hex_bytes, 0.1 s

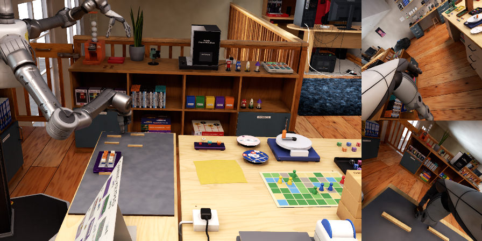R -269 776 1766, 0 100 7, -2 -7 100, 4, tips 16 36 134, 18 65 135, 7 47 76, -11 44 67. L -348 365 2177, 0 100 0, -93 0 -37, 104, tips 9 10 133, 25 -112 135, 6 -113 135, -11 -113 131. Base. Camera 804, 1 37 93, 100 -4 0

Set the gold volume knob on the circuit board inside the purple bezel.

80479F7898017FA872FFF8008008008008008008008007EA8008007EA7FE7FC802800800800000800800800800800800800800800800800800800800800
